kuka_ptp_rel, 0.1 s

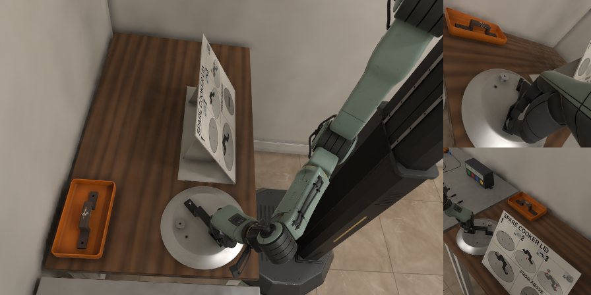R joints -59 4 93 -37 -107 102, 390 271 923, 2 1 -100, 63 -78 0, 0, tips 19 44 148, 22 68 150, 8 53 90, -14 49 80. Torso joints 834. Base. Camera 498 588 1862, -9 -55 -83, -99 -3 13

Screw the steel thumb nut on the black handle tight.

PTP_REL {A1 -0.05, A2 0.07, A3 -0.05, A4 0.01, A5 -0.09, A6 0.00}
GRIP(2.0)
SET_index({index_x -0.9, index_y 2.1, index_z 0.4})
